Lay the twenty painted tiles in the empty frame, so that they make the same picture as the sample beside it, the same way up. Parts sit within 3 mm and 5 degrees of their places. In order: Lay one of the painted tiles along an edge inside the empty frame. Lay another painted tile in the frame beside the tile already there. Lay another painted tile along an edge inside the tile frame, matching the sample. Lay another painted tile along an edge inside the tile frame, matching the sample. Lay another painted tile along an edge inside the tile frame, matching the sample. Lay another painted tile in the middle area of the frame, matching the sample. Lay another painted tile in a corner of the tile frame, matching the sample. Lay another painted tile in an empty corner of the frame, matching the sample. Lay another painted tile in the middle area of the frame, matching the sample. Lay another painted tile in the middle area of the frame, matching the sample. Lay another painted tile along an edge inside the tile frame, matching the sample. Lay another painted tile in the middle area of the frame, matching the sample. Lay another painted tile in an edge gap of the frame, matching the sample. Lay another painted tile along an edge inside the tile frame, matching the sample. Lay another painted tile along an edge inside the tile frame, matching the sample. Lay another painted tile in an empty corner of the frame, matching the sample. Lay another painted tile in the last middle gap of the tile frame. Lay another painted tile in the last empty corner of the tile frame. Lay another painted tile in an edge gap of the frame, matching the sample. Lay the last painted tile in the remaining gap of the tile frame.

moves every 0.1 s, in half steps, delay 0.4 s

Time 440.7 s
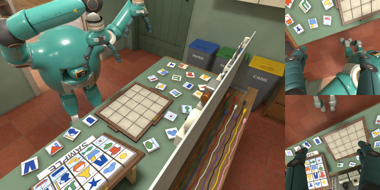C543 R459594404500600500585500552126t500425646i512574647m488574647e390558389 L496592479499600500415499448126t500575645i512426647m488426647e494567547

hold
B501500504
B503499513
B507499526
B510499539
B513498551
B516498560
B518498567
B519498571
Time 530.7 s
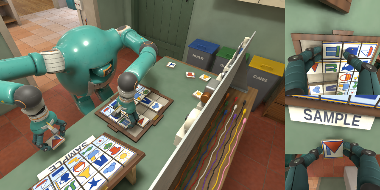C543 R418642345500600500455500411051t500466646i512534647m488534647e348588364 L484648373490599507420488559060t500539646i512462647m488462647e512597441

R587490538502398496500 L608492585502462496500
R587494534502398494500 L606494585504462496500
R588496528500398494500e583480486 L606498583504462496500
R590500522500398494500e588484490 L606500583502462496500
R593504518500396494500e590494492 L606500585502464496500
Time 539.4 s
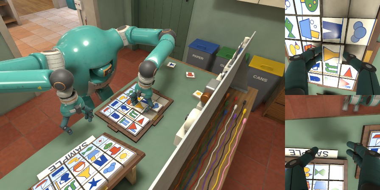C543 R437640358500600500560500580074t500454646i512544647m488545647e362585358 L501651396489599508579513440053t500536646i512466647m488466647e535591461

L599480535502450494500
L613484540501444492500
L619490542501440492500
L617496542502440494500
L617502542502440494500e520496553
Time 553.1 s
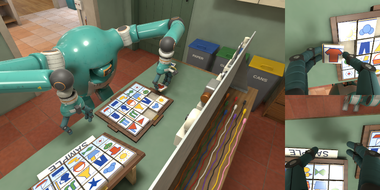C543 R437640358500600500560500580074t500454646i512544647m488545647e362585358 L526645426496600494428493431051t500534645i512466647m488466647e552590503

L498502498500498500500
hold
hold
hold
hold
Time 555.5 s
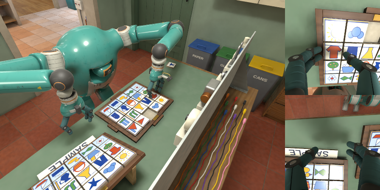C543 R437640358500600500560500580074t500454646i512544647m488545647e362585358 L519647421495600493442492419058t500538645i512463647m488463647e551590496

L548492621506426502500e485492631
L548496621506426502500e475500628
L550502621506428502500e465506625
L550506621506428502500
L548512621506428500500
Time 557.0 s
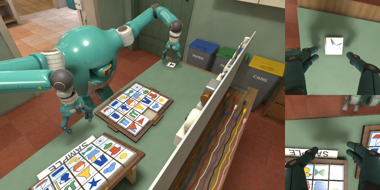C543 R437640358500600500560500580074t500454646i512544647m488545647e362584358 L552650501499600499588500452074t500546645i512455647m488455647e524590571

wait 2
L502508498500502500500t500495500i500505500m500505500
L506516498
L506520498500502500500t500495500i500505500m500505500
L502520500t500495500i500505500m500505500
L500514500t500495500i500505500m500505500
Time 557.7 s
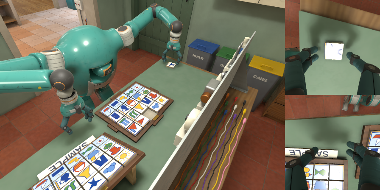C543 R437640358500600500560500580074t500454646i512544647m488545647e362585358 L553651502500600500589500453073t500546645i512455647m488455647e524590572

L500506500t500495500i500505500m500505500
L500502500t500495500i500505500m500505500
Lt500495500i500505500m500505500
Lt500499500i500505500m500505500
Lt500498500i500501500m500501500
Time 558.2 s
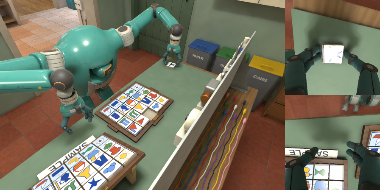C543 R437640358500600500560500580074t500454646i512544647m488545647e362585358 L554655502500600500588500452058t500538645i512463647m488463647e525590571

Lt500494499i500503499m500503499
L500498500t500491498i500505499m500505499
L500490500
L500478498500502500500t500491498i500507499m500506499
L495466488500510500500t500492499
L490460473500522502500m500507499
L482460449500540502500
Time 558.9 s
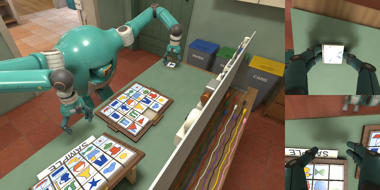C543 R437640358500600500560500580074t500454646i512544647m488545647e362585358 L554655502500600500588500452051t500534645i512466647m488466647e524589571

L475464428500560502500
L467474406502576502500
L462480392500588502500
L458486385500594502500
L460492384500594502500e556490384
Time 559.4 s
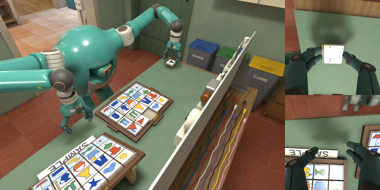C543 R437640358500600500560500580074t500454646i512544647m488545647e362584358 L551645493500600500575500433051t500534645i512466647m488466647e531589564

L460498386498592502500e544492383
L460498386498592504500e534494381
L460500386498592504500e525502376
L460500386498594504500e514500379
L458500387496594504500
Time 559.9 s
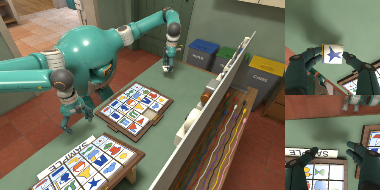C543 R437640358500600500560500580074t500454646i512544647m488545647e362585358 L541642467498600502508502400051t500534645i512466647m488466647e546587541

L458498387496594504500
L460502386496594504500
L460506386496594504500
L460508384496594504500
L458512387496594504500e454516389
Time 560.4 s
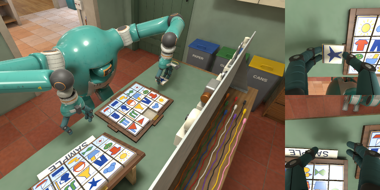C543 R437640358500600500560500580074t500454646i512544647m488545647e362585358 L529642432496600503422499437051t500534645i512466647m488466647e551588500

L461516394494588504500e449514399
L465518404494580504500
L475522426496562504500
L482518447496544502500
L492512470498524500500
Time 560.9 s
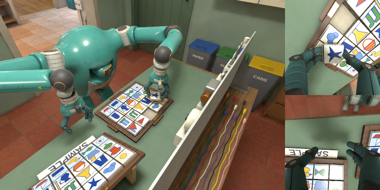C543 R437640358500600500560500580074t500454646i512544647m488545647e362584358 L517644401495600504402494521051t500534645i512466647m488466647e540593468

L495506488498510500500
L500502496498504500500
hold
L500500500
hold
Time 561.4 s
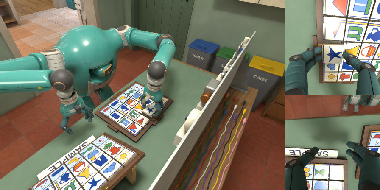C543 R437640358500600500560500580074t500454646i512544647m488545647e362584358 L512648386494600505420492560051t500534645i512466647m488466647e532597456

hold
L498504502
L496510504
L498512504
L500510502
L500506500
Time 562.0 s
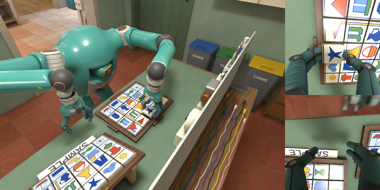C543 R437640358500600500560500580074t500454646i512544647m488545647e362584358 L511649386494600504421493561051t500534645i512466647m488466647e532597456

L500504500
hold
hold
hold
Lt500496500i500503500m500503500
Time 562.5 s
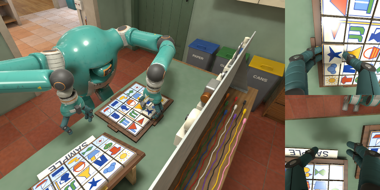C543 R437640358500600500560500580074t500454646i512544647m488545647e362584358 L511652386494600504421493561051t500534645i512466647m488466647e533598457

L500496500t500499500i500501500m500501500
L500492500t500501500i500498500m500498500
L502484502t500503500i500497500m500497500
L511476509t500504500i500496500m500496500
L525470518t500508500i500492500m500492500
L549470535500498498500t500509500i500492500m500491500
L570474551498498498500
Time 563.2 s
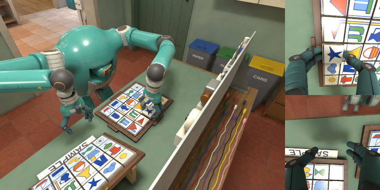C543 R437640358500600500560500580074t500454646i512544647m488545647e362584358 L511650386494600504421493561055t500536646i512464647m488465647e533597457

L591480568498496498500
L606484579498494496500i500498500m500499500
L610488583498494496500e545488593
L608492581498496496500
L603496575500496496500
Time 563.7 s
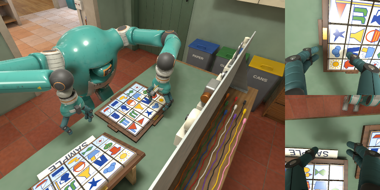C543 R437640358500600500560500580074t500454646i512544647m488545647e362585358 L527643397496600503420495560073t500546646i512456647m488455647e541594470

L593498568500496498500
L572498553500496498500
L551500539500496498500
L527498520500498498500
L513498507
